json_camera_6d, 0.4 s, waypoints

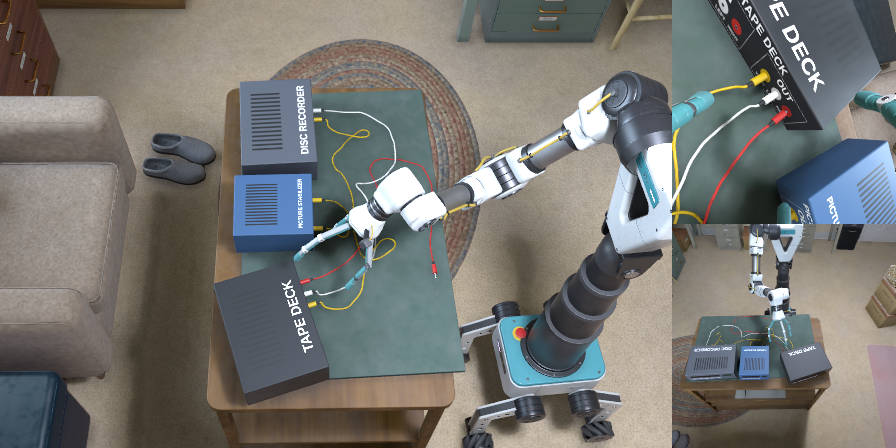R -25 85 1852, -58 56 59, -65 -75 8, 156, tips 0 -84 200, 73 42 200, -73 42 200. Base. Camera 1785, 2 -50 -86
{"arm": {"position": [-0.025, 0.085, 1.852], "rotation": [-0.492, 0.339, -0.802, -0.651, -0.755, 0.081], "gripper": 0.156, "thumb": [0.000, -0.084, 0.200], "index": [0.073, 0.042, 0.200], "middle": [-0.073, 0.042, 0.200]}, "base": [0.000, 0.000, 0.000]}

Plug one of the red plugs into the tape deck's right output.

{"arm": {"position": [-0.030, 0.094, 1.862], "rotation": [-0.491, 0.338, -0.803, -0.648, -0.758, 0.077], "gripper": 0.133, "thumb": [0.000, -0.074, 0.201], "index": [0.064, 0.037, 0.201], "middle": [-0.063, 0.036, 0.201]}, "base": [0.000, 0.000, 0.000]}
